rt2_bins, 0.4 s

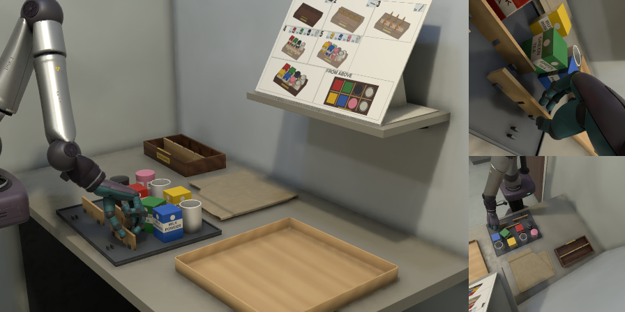R 310 -274 49, -1 -40 -92, 100 -3 0, 17, tips 15 31 124, 23 63 125, 6 63 125, -10 40 66, -21 39 60. Base. Camera -342 -1607 717, 56 77 -32, 81 -59 -2

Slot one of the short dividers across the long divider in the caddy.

0 128 128 127 128 128 128 234 128 132 128 128 124 128 128 124 128 128 128 128 128 128 128 128 128 128
